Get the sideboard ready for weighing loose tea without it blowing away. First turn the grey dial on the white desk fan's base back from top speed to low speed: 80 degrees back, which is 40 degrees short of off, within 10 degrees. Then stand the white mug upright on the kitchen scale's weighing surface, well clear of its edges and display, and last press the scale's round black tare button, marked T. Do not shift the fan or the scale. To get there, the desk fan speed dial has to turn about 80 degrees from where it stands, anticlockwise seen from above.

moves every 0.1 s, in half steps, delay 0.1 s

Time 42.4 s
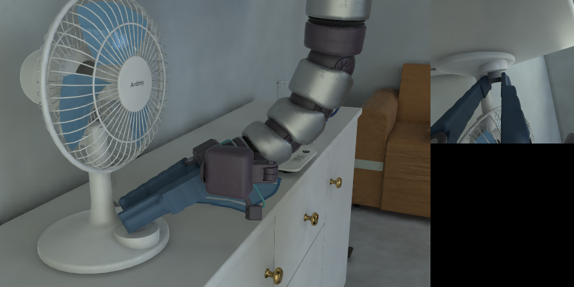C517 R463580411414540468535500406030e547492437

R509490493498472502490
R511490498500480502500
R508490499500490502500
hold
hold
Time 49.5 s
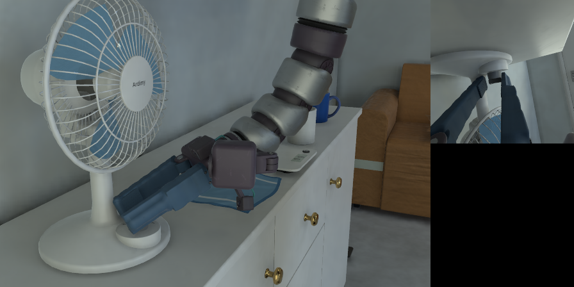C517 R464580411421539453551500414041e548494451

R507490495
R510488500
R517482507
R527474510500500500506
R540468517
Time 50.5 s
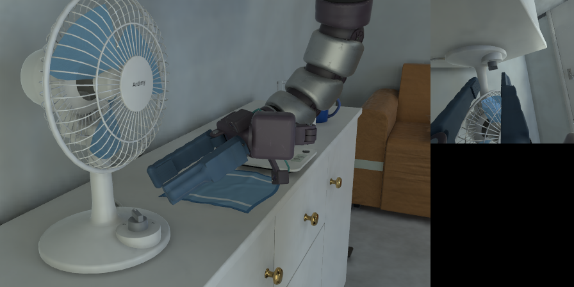C517 R483569419420541456548500412068e553479442

R526478565493524491500
R512482573493530491511e498472514
R507482580493534491500
R507482582494536489511
R506480584496536487500
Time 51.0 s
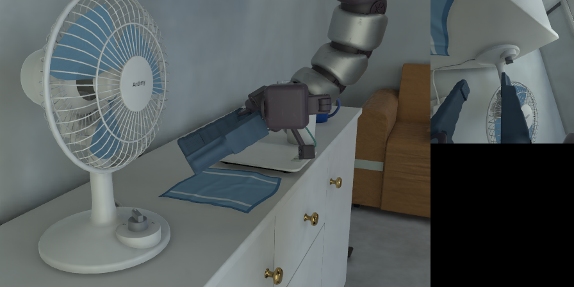C517 R488564438415546476523491403091e553470443

R505480582496536487511
R507484582494536487500
R509482583494536487508
R513482583496536485500
R513482581496536485500
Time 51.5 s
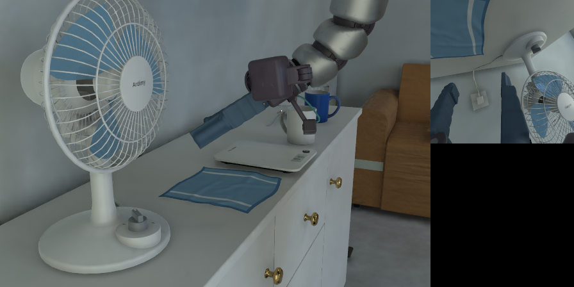C517 R489559460417555500489485402116e554458447

R521486584496534485500
R532490586494532485500e516458535
R544494590495530483500e520460548
R554500590495526483500
R558504591493524483500
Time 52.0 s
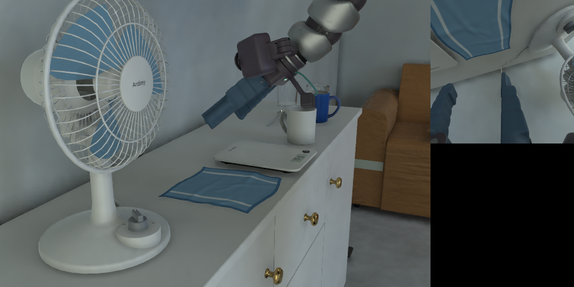C517 R498557484428567519460483410116e560447458

R562506591493522481500
R566506592493522481500
R568506590493524481500
R566504590495524483500
R566504590495522481500
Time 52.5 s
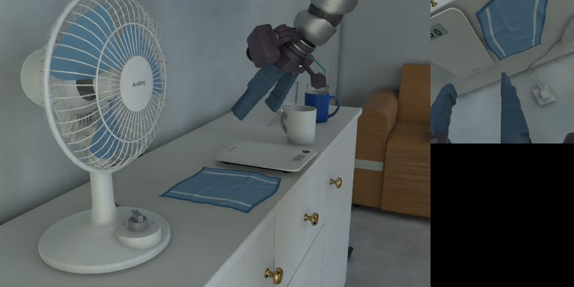C517 R514560508444579527440484421116e570441476

R569506588493522481500
R566504592493524481500
R566504590493524481500
R564502590495522481500
R564502592495524481500
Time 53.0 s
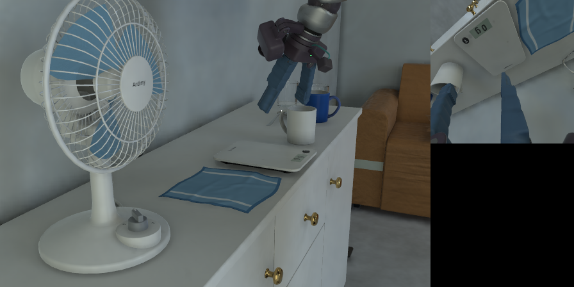C517 R531562533463588529424489436116e584442494

R562498593497524481500
R553496586499522482500
R548498577501518482500
R538502555501514484500
R525500533502510488500
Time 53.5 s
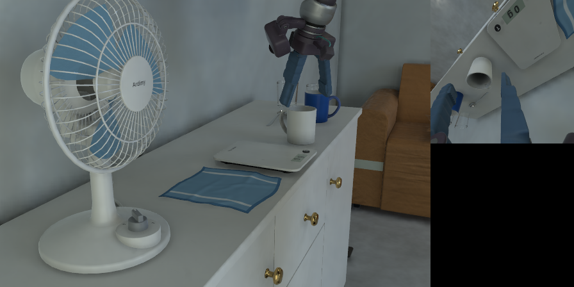C517 R546564554480594527413496450116e586447501

R509496518
hold
hold
hold
hold
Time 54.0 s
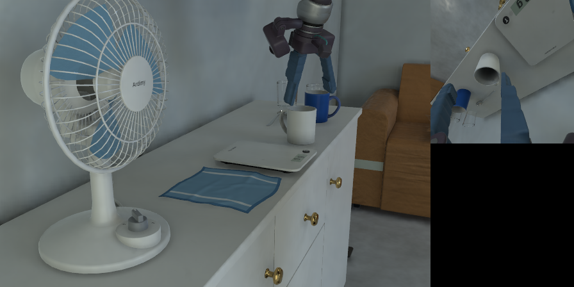C517 R548564557485595529412500453116e584448501

hold
R504496499
R506496499
hold
hold
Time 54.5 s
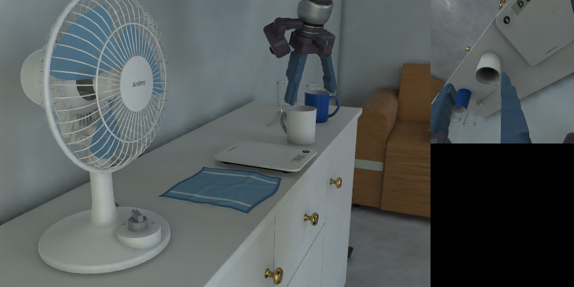C517 R548564557485594529412500453116e585447501

hold
R498506500
R496518501
R493536505
R490550509500500500496
R492556513
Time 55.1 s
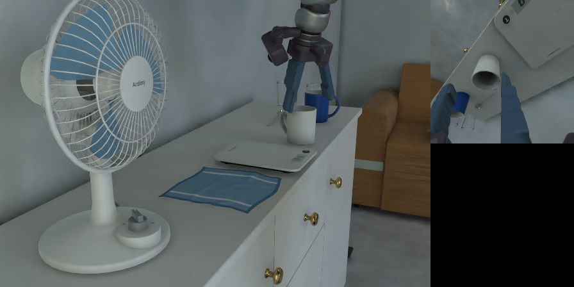C517 R546572558485595528412500453114e580455502

R498558514502500500492
R502550512
R506540511
R507522509
R505506505504500503500
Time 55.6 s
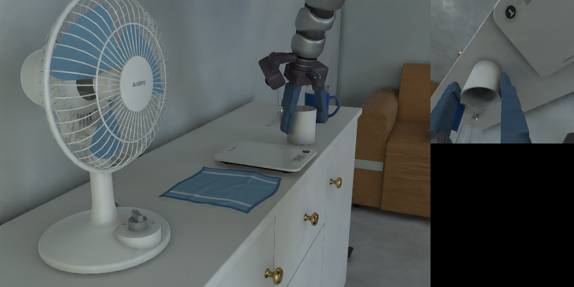C517 R547586561485595528412500453106e577467504

R504500501
hold
hold
R502496498500500500468
hold
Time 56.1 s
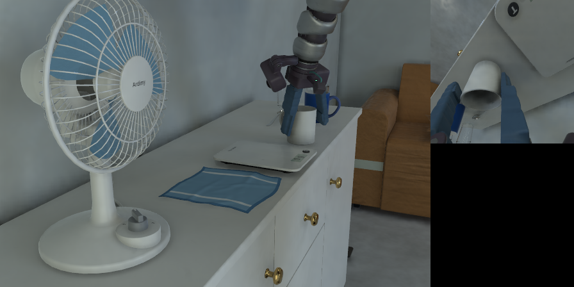C517 R547586562485595529412500453104e578467505

hold
hold
hold
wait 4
R500496498
R498496498
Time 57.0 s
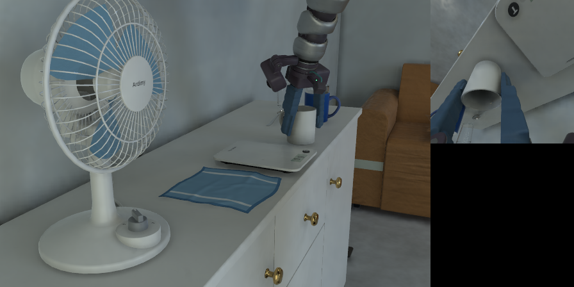C517 R547586562485595529412500453087e578467505

R498496498
hold
hold
R501488496
R497478493
R492460489500498500500
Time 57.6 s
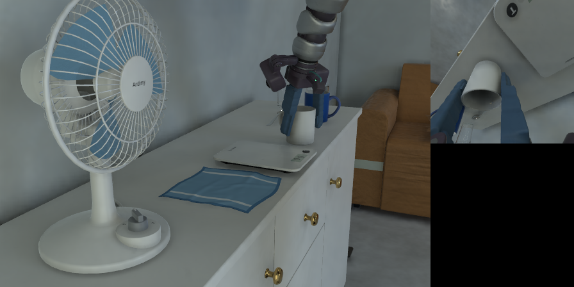C517 R546585561484595529412500453087e578466504

R488446484500496500500
R482444473500494498500
R474454459498492498500
R462468447500488500500
R454482434500486500500
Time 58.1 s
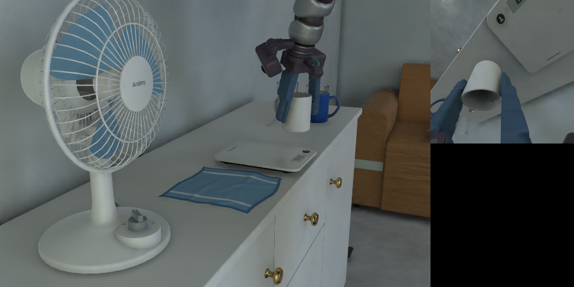C517 R540574554483594529414500449087e576454499

R448496422498484500500
R444496422498484500500
R444498420498484500500
R446500420498484500500
R454504434498486502500
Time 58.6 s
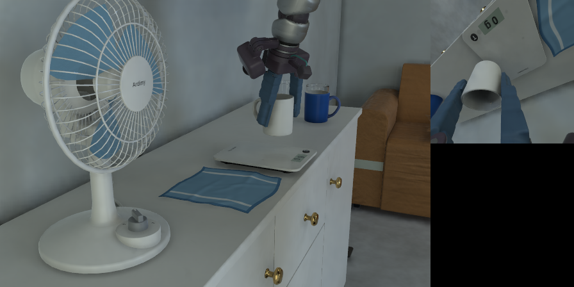C517 R526574534480594526422501437087e566451489

R460510445498488502500
R470514459500492502500
R479516470500494500500
R489512480
R494504487
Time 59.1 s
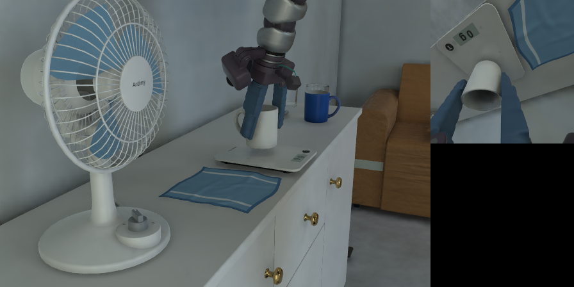C517 R517579522478595523428500431087e560455484

R499498494
hold
R502496498
hold
hold
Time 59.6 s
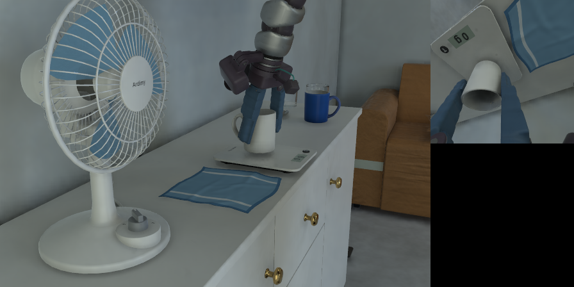C517 R516580521478595523428500431087e559455483

R502498498
R502502498
R502502498502500500500
R502502500
R504502499
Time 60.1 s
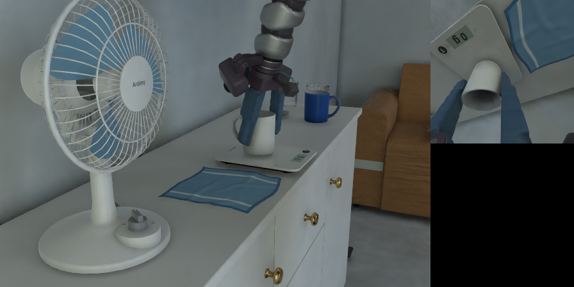C517 R516581521478595524428500431087e558457483

R504504499
R504504499
R502494498
hold
hold
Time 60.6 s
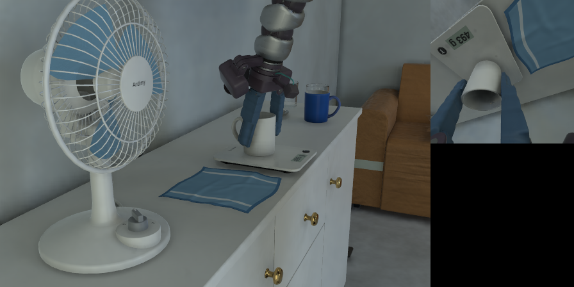C517 R516581521478595524428500431087e558457483

hold
R504494499
hold
R502496498500500500510
R500496498500500500505
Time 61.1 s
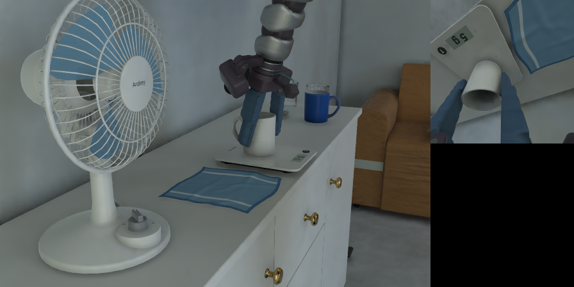C517 R516582521477595523428500431091e559457483

R501496496500500500521
R499498494
R497498493500500500522
R497498493
R501492494
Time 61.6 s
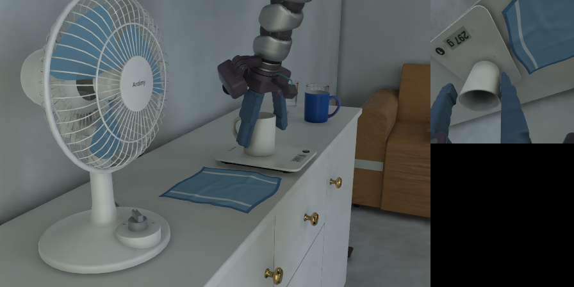C517 R515582520478595523428500431116e557457483

R505482495
R510468491
R513450484
R518434477
R523428469
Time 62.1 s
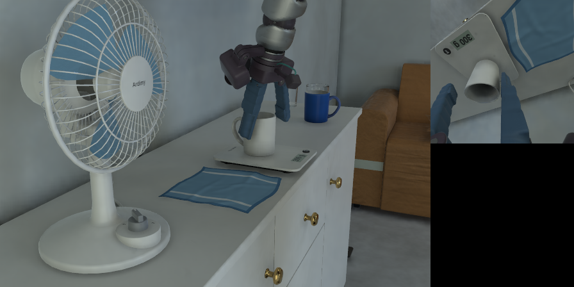C517 R517572517477594525428501431116e560447480

R536436465498502500481
R549446474498504500500
R563464488496504499469
R573478512496506499500
R583490528498506500476
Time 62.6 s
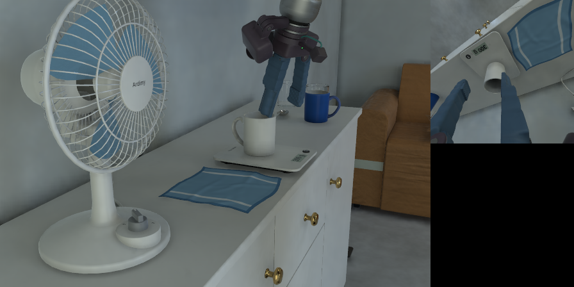C517 R532561513478594525425500434079e569434476

R583492540498506500500
R582496544498508500472
R580508544500508500500
R565522537500506498467
R542544529500506498500
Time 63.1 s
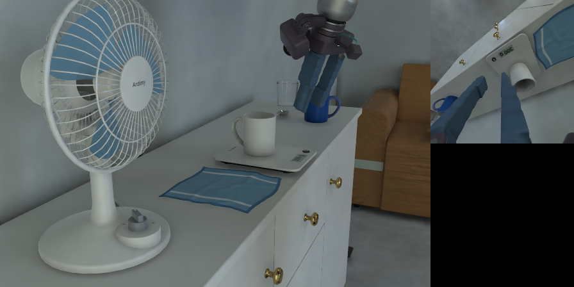C517 R553563525479594526422500438031e584434488

R517560521502506500476
R500570514502504500500
R494572509502504500491
R490558509
R493538503
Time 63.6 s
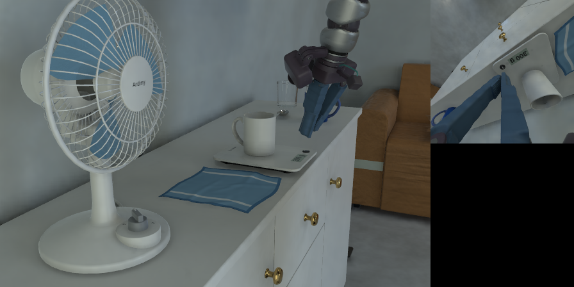C517 R554582530480594526419500441000e579451494

R496518501
R498508502
hold
hold
hold
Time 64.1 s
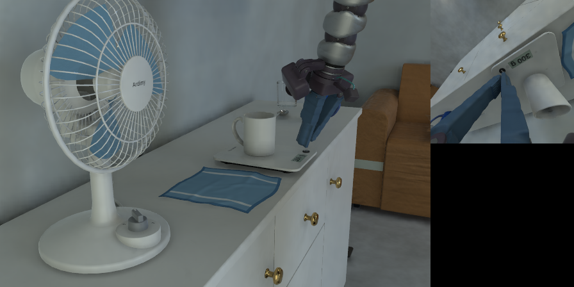C517 R553585530480594528419500441000e577454493

R502498498
R502502498
R504504501
R504504501
R504504501
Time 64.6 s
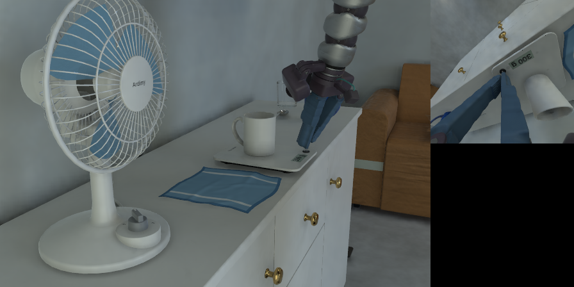C517 R553586531480594528419500441000e578456494

R502506498
R502506498
R502504498
R502504498
R502506498
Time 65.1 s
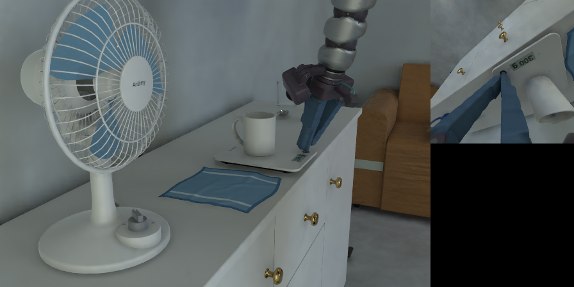C517 R553588531480594528419500441000e577457494

R502496498
hold
hold
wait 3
R505486497
R507476495
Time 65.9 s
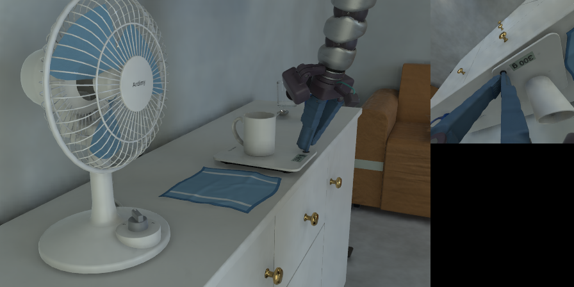C517 R554587531480594528419500441000e577456494

R505482497
hold
hold
hold
R503486494500500500522
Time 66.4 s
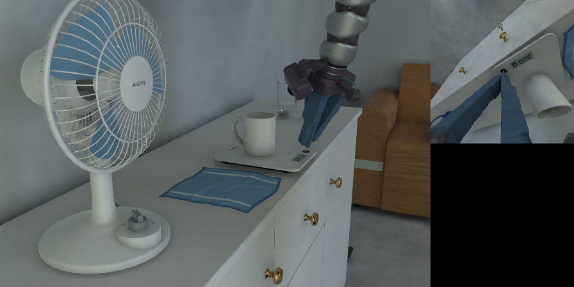C517 R554585530480594528419500441000e578454493

R508474489500500500540
R513456482500500500540
R518442477500500500540
R523438469500500500528
R528438464498500500530
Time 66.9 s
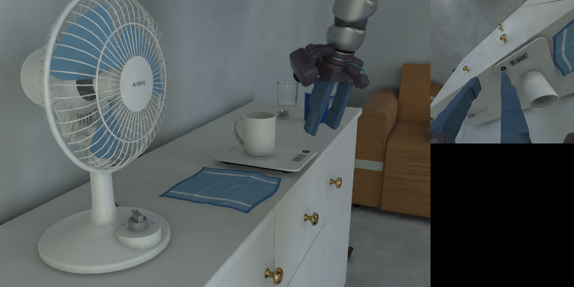C517 R558573525480594529419500441067e580443487

R529440460
R529448458496500499534
R527448458
R530450456498500500518
R527452460
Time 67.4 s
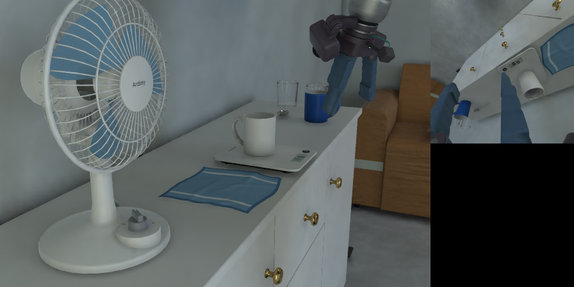C517 R566559514479593529419500441116e586428477

R524458463
R519468473
R511480484
R506490491
hold
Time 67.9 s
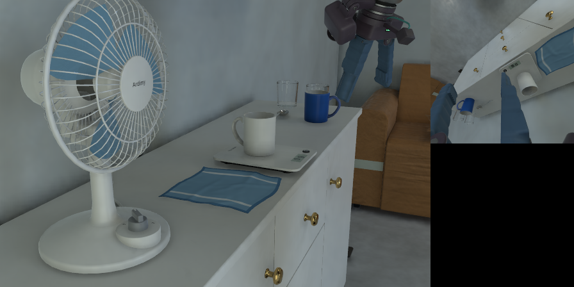C517 R570552508479594528419500441116e591421472

hold
hold
hold
hold
hold
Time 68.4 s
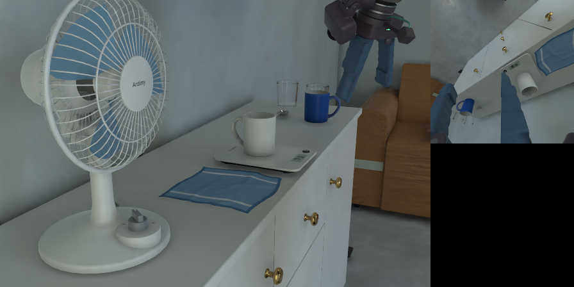C517 R570552508480594528419500441116e591421472

hold
hold
hold
hold
hold
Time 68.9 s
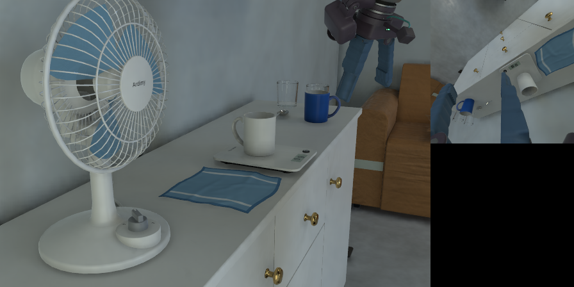C517 R570552508480594528419500441116e591421472

done
